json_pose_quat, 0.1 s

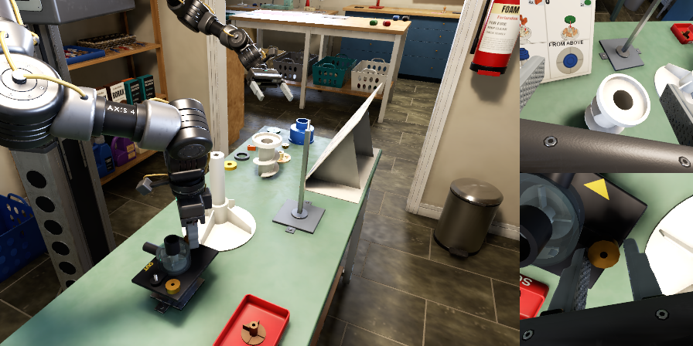R 431 -325 844, -1 0 -100, -44 90 0, 33. L 549 246 985, 53 -74 -41, -76 -63 17, 110. Base. Camera 649 -891 1356, -11 86 -51, 99 14 2
{"right": {"position": [0.431, -0.325, 0.844], "rotation": [0.003, 0.225, -0.974, -0.001], "gripper": 0.033}, "left": {"position": [0.549, 0.246, 0.985], "rotation": [0.292, 0.779, -0.315, 0.456], "gripper": 0.110}, "base": [0.000, 0.000, 0.000]}

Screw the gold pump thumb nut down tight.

{"right": {"position": [0.430, -0.324, 0.845], "rotation": [0.003, 0.460, -0.888, 0.000], "gripper": 0.042}}
